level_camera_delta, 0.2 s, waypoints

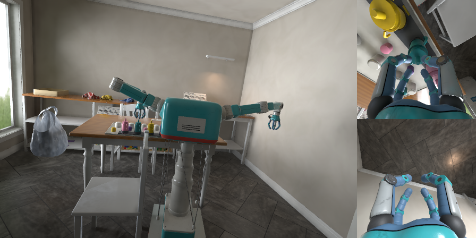R 921 316 1714, -1 100 -1, 31 1 95, 31, tips 0 -22 123, 22 0 123, 0 22 123, -22 0 123. L -313 346 1679, 0 100 0, 29 1 -96, 32, tips 0 22 123, 22 0 123, 0 -23 123, -22 0 123. Base. Camera 509, 2 19 98, 99 -12 0

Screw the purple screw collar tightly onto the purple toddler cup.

R500500500m500499500r501500500 L523481514500473500500t500500500i501500500m500500500r500500500 B500500500
